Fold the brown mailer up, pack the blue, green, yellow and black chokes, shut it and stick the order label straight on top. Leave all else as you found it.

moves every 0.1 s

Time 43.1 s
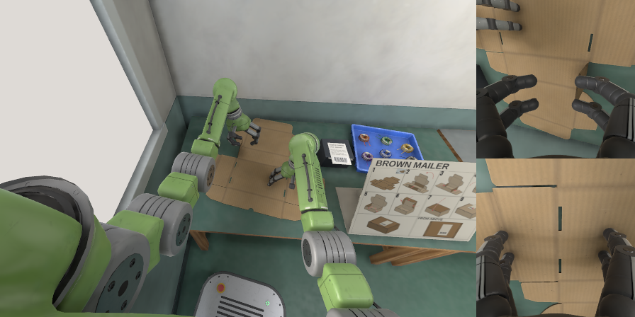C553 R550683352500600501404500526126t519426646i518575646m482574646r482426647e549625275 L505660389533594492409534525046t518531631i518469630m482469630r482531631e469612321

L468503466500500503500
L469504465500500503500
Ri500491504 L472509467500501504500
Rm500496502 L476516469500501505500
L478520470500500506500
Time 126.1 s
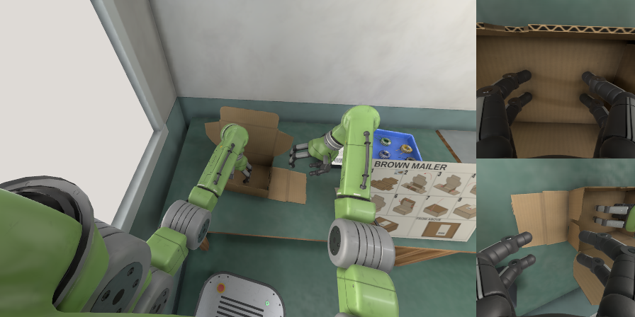C553 R556649352466594508408465520061t518462639i518539639m482539639r482462639e559609275 L495683363501600501402501521070t519544646i518458647m482456647r482546647e466622291

Lr500491501
Li500489501
hold
Li500489501
R501501502
hold
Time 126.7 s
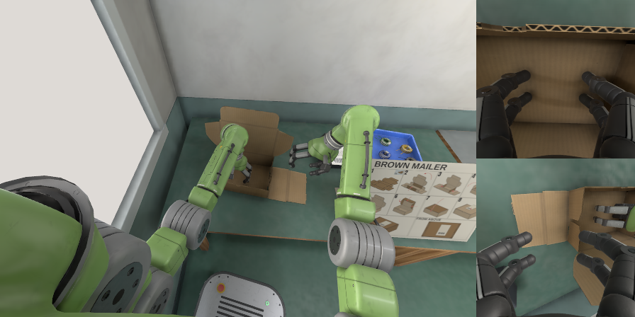C553 R556649352467594507408466520061t518462639i518539639m482539639r482462639e559609276 L495683363501600502402501521071t519544646i518457646m482456647r482545646e466623291

hold
Li500488501r500491502
hold
Ri500499499m500499499r500500499
R504515500499500497500t500504494i500495493m500495493r500505493 Li500488501
R509536499498500493500t500505493
R513550499498500490500i500495493m500495493r500505493 Li500487501
